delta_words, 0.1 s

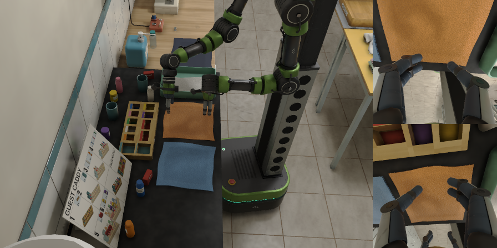R -58 1331 1320, 0 100 -1, 6 1 100, 49, tips 0 -34 146, 12 33 147, -12 33 147. L 130 1330 1310, 0 100 0, 6 0 100, 49, tips 0 34 146, 12 -33 146, -12 -33 147. Base. Camera 1416, 2 74 67, 100 -2 0

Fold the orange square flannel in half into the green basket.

R right 1 down 3 near 10 tipaway 0 open 1t500500500i500499500m500500500 L down 4 near 9 tipaway 0 open 1t500499500i500500500m500500500 B500500500
